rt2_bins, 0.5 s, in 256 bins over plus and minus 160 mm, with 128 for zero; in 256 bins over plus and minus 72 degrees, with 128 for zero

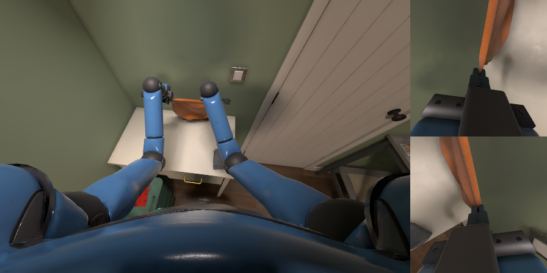R 679 -14 1090, 56 -5 -83, 82 -8 56, 4. L 702 222 1089, 56 -5 -83, -82 8 -56, 4. Base. Head 1 58. Camera 101 1 1648, 53 1 -85, 2 -100 0

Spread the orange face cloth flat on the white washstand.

0 64 135 69 130 146 128 239 63 135 69 129 146 128 253 128 128 128 128 128
